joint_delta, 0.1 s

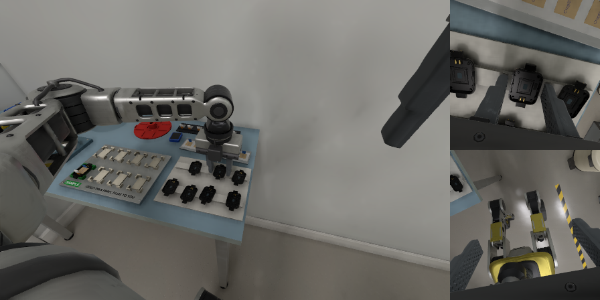R joints 139 34 -88 112 -41 100 -97, 267 -97 333, 0 0 -100, 0 -100 0, 110. L joints 79 49 -85 110 82 -89 72, 416 192 26, 0 0 -100, 19 -98 0, 42. Torso joints 328. Base. Head 25 42. Camera 116 35 407, 67 31 -67, 42 -91 0

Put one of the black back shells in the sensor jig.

R500499500500500500500500 L499504502502501504498488 B500500500
